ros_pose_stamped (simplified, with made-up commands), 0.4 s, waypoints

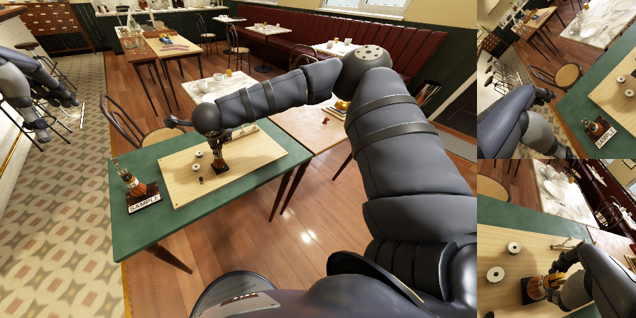R 540 -75 939, 0 1 -100, 93 -38 0, 20, tips 14 26 124, 24 61 125, 7 62 125, -10 42 56, -22 42 51. L 468 217 1174, 0 0 -100, -100 0 0, 96, tips 15 12 123, 21 -106 124, 4 -106 125, -13 -107 122, -28 -104 102. Base. Camera 126 -24 1337, 64 -20 -74, -30 -95 0
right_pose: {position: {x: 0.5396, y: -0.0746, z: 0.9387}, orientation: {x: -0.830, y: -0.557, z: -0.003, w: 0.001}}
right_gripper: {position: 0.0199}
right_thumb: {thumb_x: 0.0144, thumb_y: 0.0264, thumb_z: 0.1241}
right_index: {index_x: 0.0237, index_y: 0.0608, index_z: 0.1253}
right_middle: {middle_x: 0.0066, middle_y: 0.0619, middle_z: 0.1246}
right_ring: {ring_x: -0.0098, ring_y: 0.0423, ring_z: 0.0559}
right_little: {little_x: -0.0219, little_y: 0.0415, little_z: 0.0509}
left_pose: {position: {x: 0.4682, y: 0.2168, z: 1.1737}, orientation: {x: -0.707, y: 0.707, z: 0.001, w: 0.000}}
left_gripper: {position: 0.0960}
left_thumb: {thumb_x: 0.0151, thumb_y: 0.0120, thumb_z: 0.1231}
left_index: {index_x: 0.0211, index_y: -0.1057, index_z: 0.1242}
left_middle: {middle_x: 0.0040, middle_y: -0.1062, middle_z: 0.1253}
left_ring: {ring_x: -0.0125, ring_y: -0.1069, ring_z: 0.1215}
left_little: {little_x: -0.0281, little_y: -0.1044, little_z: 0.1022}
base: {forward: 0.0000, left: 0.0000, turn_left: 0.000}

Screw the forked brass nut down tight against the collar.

right_pose: {position: {x: 0.5387, y: -0.0738, z: 0.9388}, orientation: {x: -0.922, y: -0.388, z: 0.001, w: -0.001}}
right_gripper: {position: 0.0059}
right_thumb: {thumb_x: 0.0149, thumb_y: 0.0284, thumb_z: 0.1236}
right_index: {index_x: 0.0237, index_y: 0.0599, index_z: 0.1248}
right_middle: {middle_x: 0.0065, middle_y: 0.0615, middle_z: 0.1241}
right_ring: {ring_x: -0.0099, ring_y: 0.0425, ring_z: 0.0557}
right_little: {little_x: -0.0215, little_y: 0.0412, little_z: 0.0513}
left_pose: {position: {x: 0.4681, y: 0.2170, z: 1.1736}, orientation: {x: -0.707, y: 0.707, z: 0.000, w: 0.000}}
